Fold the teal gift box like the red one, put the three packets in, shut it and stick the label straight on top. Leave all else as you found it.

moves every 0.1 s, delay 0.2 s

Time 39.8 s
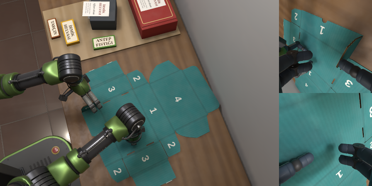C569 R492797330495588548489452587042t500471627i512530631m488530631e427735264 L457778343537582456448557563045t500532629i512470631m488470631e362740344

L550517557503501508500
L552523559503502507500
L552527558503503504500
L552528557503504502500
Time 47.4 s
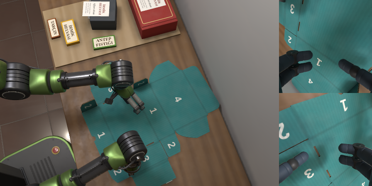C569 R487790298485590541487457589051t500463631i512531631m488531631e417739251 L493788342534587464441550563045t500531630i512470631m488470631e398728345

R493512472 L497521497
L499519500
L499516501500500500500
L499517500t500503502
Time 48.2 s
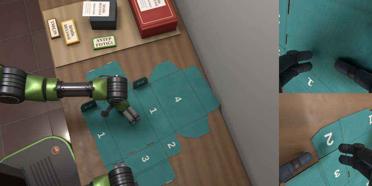C569 R484794279487588545477453585046t500468629i512531631m488531631e404740245 L489799336534587465440549563037t500523624i512470631m488470631e396729343

Lt500517509
Lt500519510
Lt500521510
R502501501 Lt500522510
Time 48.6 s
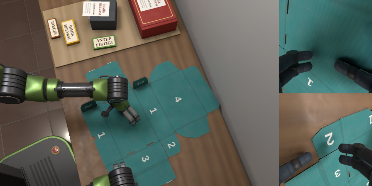C569 R484795278488588545477453585046t500468629i512531631m488531631e404740245 L489799336534588465440548563037t500523624i512470631m488470631e397729343

R504502502 Lt500524510
Lt500524509
hold
Lt500524508
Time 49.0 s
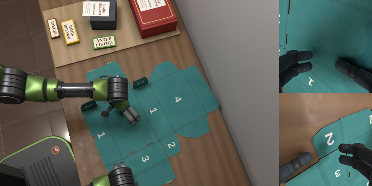C569 R484795278488588545477453585046t500468629i512531631m488531631e405740245 L490798336534588466440548564039t500525626i512470631m488470631e397729343

Lt500525508
hold
R501501501 Lt500525508
R499506503500499500500 Lt500525508
R498511505 Lt500526508
R497512507 Lt500526507
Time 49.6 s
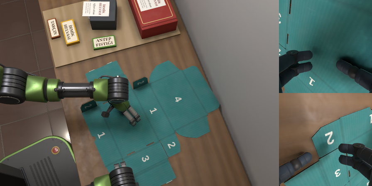C569 R484795279488588545477453585046t500468629i512531631m488531631e405740245 L490798335534588466440548564040t500527627i512470631m488470631e397729343

R497508508
R497504509 Lt500526507
R496502510t500499501 Lt500526507
R497497509
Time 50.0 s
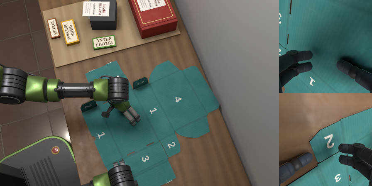C569 R483798281488588545476453585044t500469628i512531631m488531631e404740245 L490798335534588466440548564041t500528627i512470631m488470631e397729343

R498492506t500498502 Lt500526507
R499486505
R498482506
R497478509t500503500
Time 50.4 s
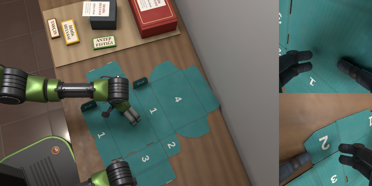C569 R482797283488589545476453585047t500466630i512531631m488531631e404740245 L490798335534588466440548564042t500528627i512470631m488470631e397729343

R495477512t500504499
R493478515t500505499
R493481516t500507499
R497486507t500507499
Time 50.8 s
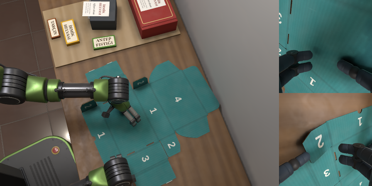C569 R481788285488589545476454585050t500464631i512531631m488531631e404740245 L490798335534588466440548564042t500529627i512470631m488470631e397729343

R504493495t500507499
R511510481505500502500t500506499
R515526473508500502500t500500499
R511535480510500503500t500497500
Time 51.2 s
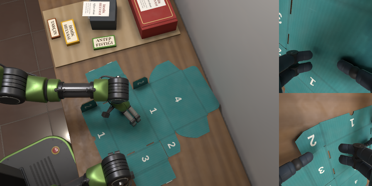C569 R481784285487588545476453585043t500471630i512531631m488531631e405740245 L490798335534588465440548564042t500529627i512470631m488470631e397729343

R505534493510500503500
R499524508507500502500
R495512516
R493499518501502500500 Lt500525507
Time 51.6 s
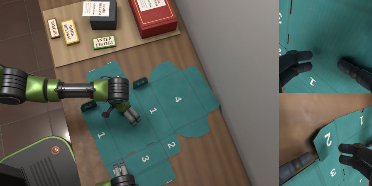C569 R484793279484583554477444579044t500469629i512531631m488531631e405740245 L490798335534588466440548564042t500529627i512470631m488470631e397729343

R494489516500503500500
R494482516500503500500
R493477518500503500500
R492476522500503500500
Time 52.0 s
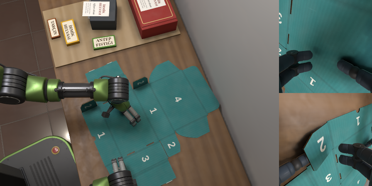C569 R482795285485581557479441578045t500468629i512531631m488531631e404740244 L490798335534588466440548564042t500529627i512470631m488470631e397729343

R490478525500503501500
R488483529500503501500
R487488531499503501500
R487495532499503500500t500501500
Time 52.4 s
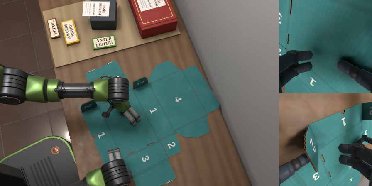C569 R478786292487581557482441579046t500468629i512531631m488531631e402740244 L490798335534588466440548564042t500529627i512470631m488470631e397729343

R488501532498504500500
R488507530498504500500
R489513528497504500500
R490518525498504500500 Lt500524507
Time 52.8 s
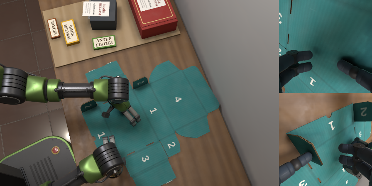C569 R473784303490582556485443581046t500468630i512531631m488531631e403740244 L490798335534588466440548564042t500529627i512470631m488470631e397729343

R492521521498503500500t500501500
R494522516498503500500
R497521512498503500500
R498519509
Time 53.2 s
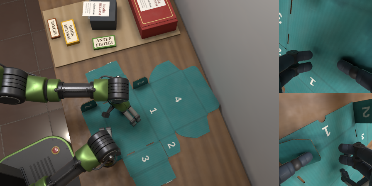C569 R470790311493584554489445583045t500469630i512531631m488531631e403740245 L490798335534588466440548564042t500529627i512470631m488470631e397729343

R500515506
R500509503500501500500
R500506503
R501496500501499500500t500496503
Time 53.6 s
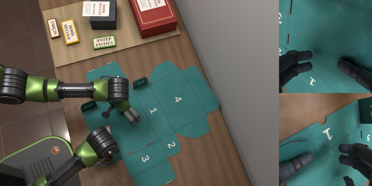C569 R469795313494585553491447584042t500472627i512531631m488531631e404740245 L490798335534588466440548564042t500529627i512470631m488470631e397729343

R503485496502498501500t500495504
R507473488503496501500t500495503
R511465480504495501500
R515464470504495501500
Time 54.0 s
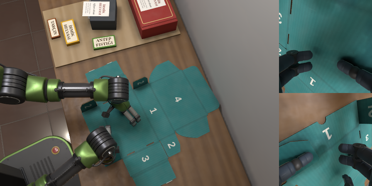C569 R469792313494584553490446584045t500469630i512531631m488531631e404740245 L490798335534588465440548564042t500528627i512470631m488470631e397729343

R517468465503495501500t500500499
R513479473t500501499
R508490487
R503498497500499500500
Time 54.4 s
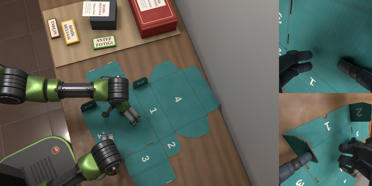C569 R474780302490582557485442580046t500467630i512531631m488531631e403740244 L490798335534588466440548564042t500528627i512470631m488470631e397729343

hold
hold
R489497499502501501500
R476495496504501503500
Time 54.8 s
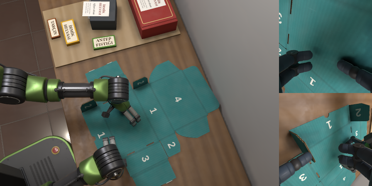C569 R475778300489581557484442580046t500468630i512531631m488531631e403740245 L490798335534588465440548564042t500528627i512470631m488470631e397729343

R462500493505501505500
R458510492507499506500
R469524494513491504500
R487533498518484502500
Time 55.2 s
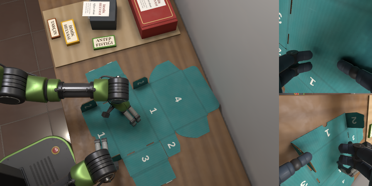C569 R468777299487579560486439578046t500468630i512531631m488531631e397740242 L490798335534588466440548564042t500528627i512470631m488470631e397729343

R505527503515486500500
R514514506508492500500
R516500508
R515491508
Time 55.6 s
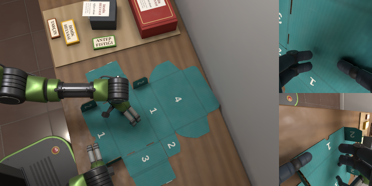C569 R460786298475566571478425563046t500468630i512531631m488531631e390739239 L490798335534588465440548564042t500528627i512470631m488470631e397729343

R515486508
R519483510
R523483512
R527484514
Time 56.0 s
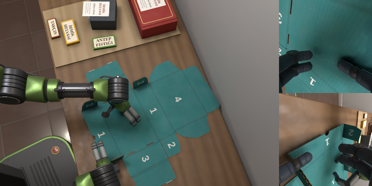C569 R465783300474566571478425562045t500468630i512531631m488531631e395740241 L490798335534588466440548564042t500529627i512470631m488470631e397729343

R531487516
R533491517 Lt500523508
R534495517
R533500517
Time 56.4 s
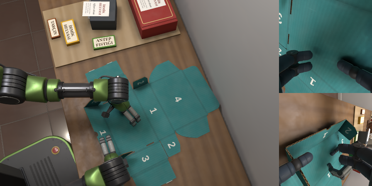C569 R473777304475566571478425562044t500470629i512531631m488531631e403740244 L490798335534587465440548564042t500529627i512470631m488470631e397729343

R532505517
R529508515
R525510513t500497501
R520510511 Lt500525508
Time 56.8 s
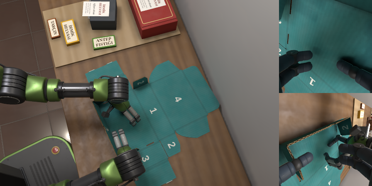C569 R482777308475566571478425562044t500470629i512531631m488531631e414739249 L490798335534588465440548564041t500528627i512470631m488470631e397729343

R513508507 Lt500525507
R505506504t500495502
R492500498
R479494492t500494503 Lt500525507
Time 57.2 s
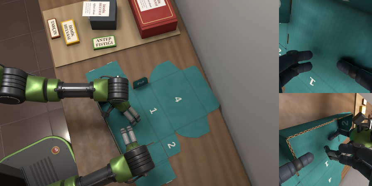C569 R490778311475567570477425563042t500471628i512531631m488531631e421738252 L490798335534588466440548564041t500528627i512470631m488470631e397729343

R466492485t500494503
R458494481t500493503
R456500480 Lt500526507
R460503481t500493502
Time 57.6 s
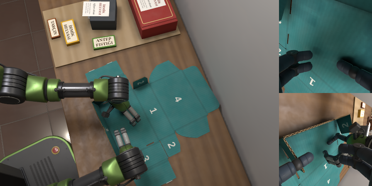C569 R482775308475567570477425562043t500470629i512531631m488531631e416739249 L490798335534588465440548563041t500528627i512470631m488470631e397729343

R474504488
R487502494t500501499
Rt500504498
hold
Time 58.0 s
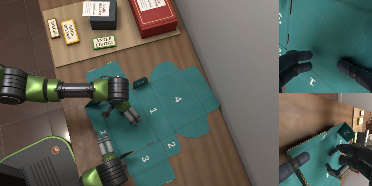C569 R470776302475566571477425562050t500463631i512531631m488531631e402740244 L490798335534588466440548564042t500528627i512470631m488470631e397729343

Rt500503499
hold
hold
R502501502 Lt500526507
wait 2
R501502502
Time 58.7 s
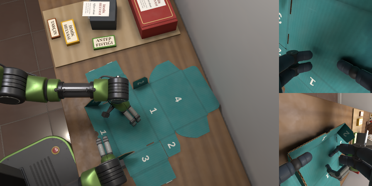C569 R469776302474566571478425562046t500468630i512531631m488531631e401740243 L490798335534588466440548564042t500528627i512470631m488470631e397729343

hold
R501501501
hold
R505496497499504500500
R510489490498511501500
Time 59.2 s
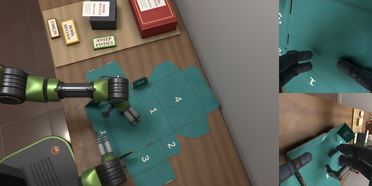C569 R469776302474566571478425562045t500468630i512531631m488531631e401740243 L490798335534588466440548564042t500528627i512470631m488470631e397729343

R516487483497518501500
R518492480496524501500
R519499480495527501500
R519503481495528502500
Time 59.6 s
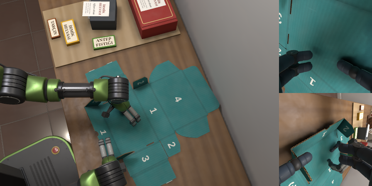C569 R471774300480567572483425564045t500468630i512531631m488531631e400740243 L490798335534588465440548564042t500528627i512470631m488470631e397729343

R518503480495528501500
R517503477495528501500
R516503475495528501500
R516503475495528501500
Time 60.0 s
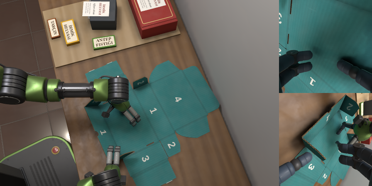C569 R479773292505571571509429570045t500468630i512531631m488531631e397740243 L490798335534588466440548564042t500528627i512470631m488470631e397729343

R516503473495529500500
R515502469495531500500
R512501472496527499500
R508500483497517500500 Lt500527507
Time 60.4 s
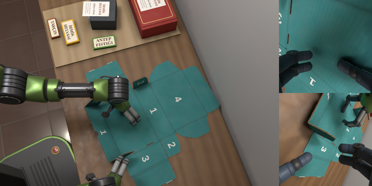C569 R484774282527575561533434567045t500468630i512531631m488531631e394740242 L490798335534588466440548564042t500528627i512470631m488470631e397729343

R504501494
hold
R502501501500500500500
hold
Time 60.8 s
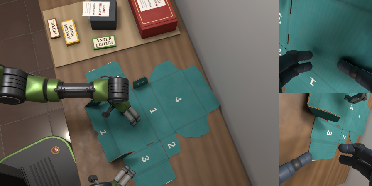C569 R487774274541577550548436559045t500468630i512531631m488531631e391739242 L490798335534588466440548564042t500528627i512470631m488470631e397729343

R501501501
R507506503499495500500
R518514506497487499500
R534525508495475499500
R547534509492464499500
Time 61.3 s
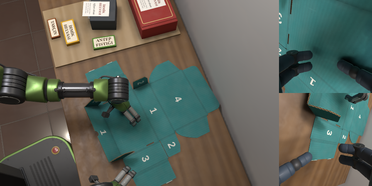C569 R489775275539577551546436561045t500468630i512531631m488531631e392740242 L490798335534588466440548564042t500528627i512470631m488470631e397729343

R554538506490455500500
R555537500488451501500
R550531494488451502500
R543524489488454503500 Lt500526507
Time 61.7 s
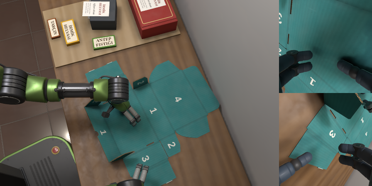C569 R504786277516581556514442580045t500468630i512531631m488531631e410740245 L490798335534588466440548564042t500528627i512470631m488470631e397729343

R531519491491464503500
R516517498494479502500
R503516505
R497511509
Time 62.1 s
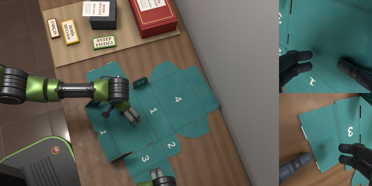C569 R516794274488587548476451584045t500468630i512531631m488531631e434735249 L490798335534588466440548564042t500528627i512470631m488470631e397729343

R496506510
R495503511
R496500510
R497495507
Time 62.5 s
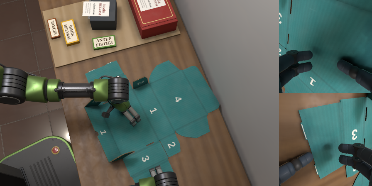C569 R516798276484588544470453583044t500470628i512531631m488531631e436734250 L490798335534588466440548564042t500529627i512470631m488470631e397729343

R497491506
R497486506t500501501
R496482508t500503500
R495480510
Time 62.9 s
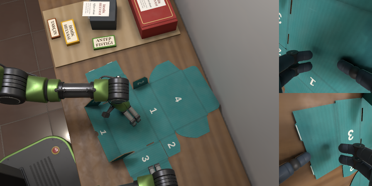C569 R515796277485589544470453583048t500465630i512531631m488531631e435734251 L490798335534588466440548564042t500529627i512470631m488470631e397729343

R494481513t500506499
R492482516t500508499
R491485519t500509498
R489487522t500510498 Lt500525507
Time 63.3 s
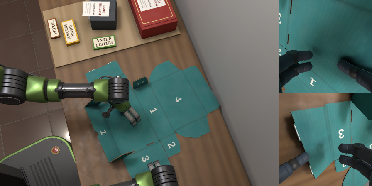C569 R515789279485589543469454583051t500463631i512531631m488531631e434735251 L490798335534588466440548564042t500529627i512470631m488470631e397729343

R488491524t500511498
R488495525t500510499
R492498516t500507500
R500498501t500502502 Lt500524507
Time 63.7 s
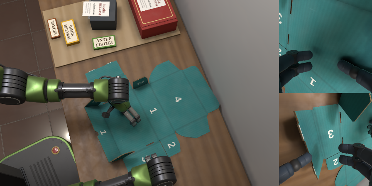C569 R512783283485589543469455584046t500468628i512531631m488531631e433735252 L490798335534588466440548564043t500529627i512470631m488470631e397729343

R509501483505500502500t500498503
R516507469511500504500t500496503
R520518462517501506500t500495502
R520531462521501508500t500495501
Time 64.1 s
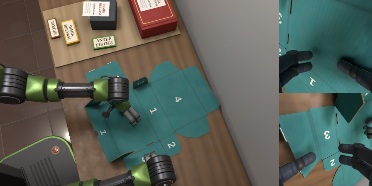C569 R512782284484587546470452582039t500474629i512531631m488531631e433735253 L490798335534588465440548563042t500528627i512470631m488470631e397729343

R515531470519501507500t500496500
R509521483
hold
hold
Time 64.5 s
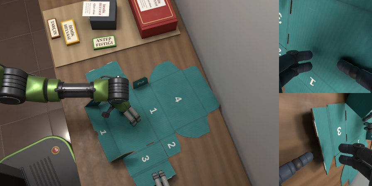C569 R518790272477573564475432569044t500469630i512531631m488531631e440732246 L490798335534588466440548564042t500528627i512470631m488470631e397729343

R500500502500500500500
hold
hold
hold
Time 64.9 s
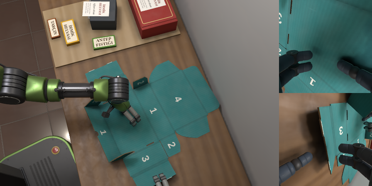C569 R518791271477572566476430567045t500469630i512531631m488531631e441732245 L490798335534588466440548564042t500528627i512470631m488470631e397729343

R497507507t500509500i500491500m500491500
R494513514t500512500i500488500m500488500
R490516521t500502499i500498499m500498499
R490513524t500508496i500493497m500493497
R490510524t500502499i500499499m500499499
